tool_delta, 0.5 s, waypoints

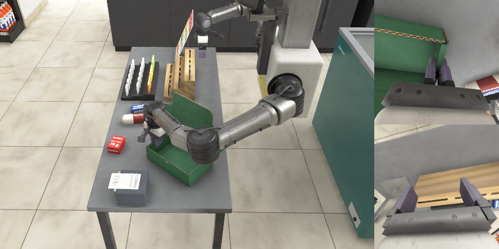R 86 944 1752, 0 100 0, -2 0 -100, 94. L -130 1040 1111, 0 100 0, -75 0 66, 9. Base. Camera 1108, 0 65 76, 100 0 0

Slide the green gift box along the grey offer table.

L468481500500500524497
